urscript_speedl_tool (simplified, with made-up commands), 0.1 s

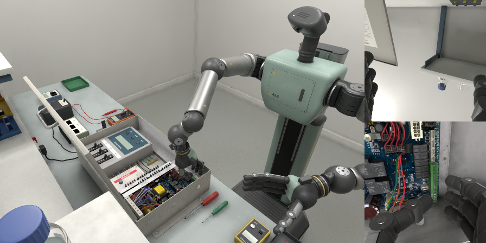R 31 779 725, 21 97 8, 72 -21 67, 15, tips 0 1 140, 23 34 147, 0 34 147, -23 33 147. L 205 540 401, -96 8 -27, 28 0 -96, 126, tips 0 76 145, 23 -74 147, 0 -74 147, -23 -74 147. Camera 874, 0 57 82, 100 1 0

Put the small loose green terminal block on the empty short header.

right: speedl(in_tool([0.004, -0.004, -0.008, 0.02, -0.01, 0.02]), a=5)
right: rq_move(226)
right: set_thumb([0.000, 0.000, 0.000])
right: set_index([0.000, 0.000, 0.000])
right: set_middle([0.000, 0.000, 0.000])
right: set_ring([0.000, 0.000, 0.000])
left: speedl(in_tool([0.000, -0.001, 0.001, 0.00, 0.00, 0.00]), a=5)
left: rq_move(0)
left: set_thumb([0.000, 0.000, 0.000])
left: set_index([0.000, 0.000, 0.000])
left: set_middle([0.000, 0.000, 0.000])
left: set_ring([0.000, 0.000, 0.000])
